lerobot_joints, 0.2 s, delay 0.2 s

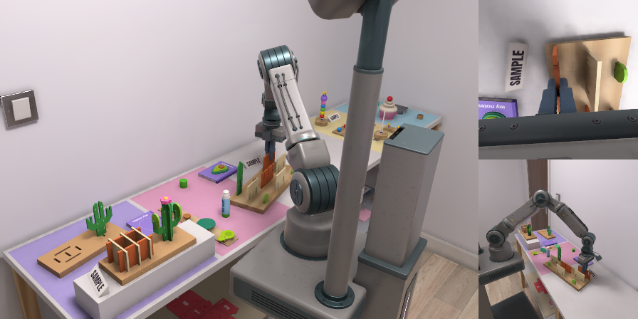R joints 34 47 -20 87 20 49 22, 454 -425 66, 0 0 -100, -99 -12 0, 4. Torso joints 504. Base. Camera -350 940 831, 51 -74 -45, -82 -58 2
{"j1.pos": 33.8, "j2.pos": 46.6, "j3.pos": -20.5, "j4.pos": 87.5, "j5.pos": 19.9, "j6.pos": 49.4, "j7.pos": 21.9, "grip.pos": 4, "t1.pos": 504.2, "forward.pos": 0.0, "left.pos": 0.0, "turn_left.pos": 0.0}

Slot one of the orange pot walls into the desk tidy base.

{"j1.pos": 32.9, "j2.pos": 44.8, "j3.pos": -21.1, "j4.pos": 87.4, "j5.pos": 19.3, "j6.pos": 51.2, "j7.pos": 22.8, "grip.pos": 0, "t1.pos": 504.3, "forward.pos": 0.0, "left.pos": 0.0, "turn_left.pos": 0.0}
